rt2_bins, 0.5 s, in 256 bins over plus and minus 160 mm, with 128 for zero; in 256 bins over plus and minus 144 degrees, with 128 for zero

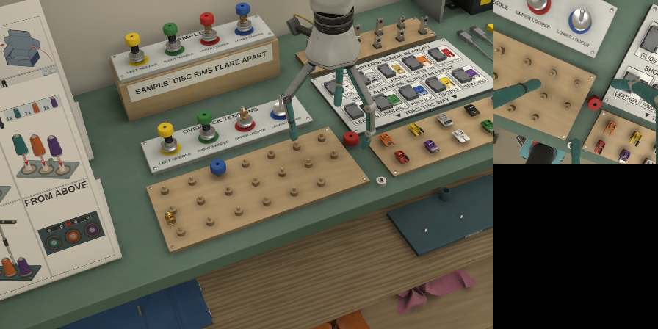R 109 -626 49, 0 0 -100, -100 -3 0, 123, tips 0 -68 199, 59 34 199, -59 34 199. Base. Camera 368 112 732, -10 -71 -70, -97 22 -9

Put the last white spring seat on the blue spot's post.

0 117 150 124 128 128 135 140 128 145 128 115 120 128 141 120 128 128 128 128
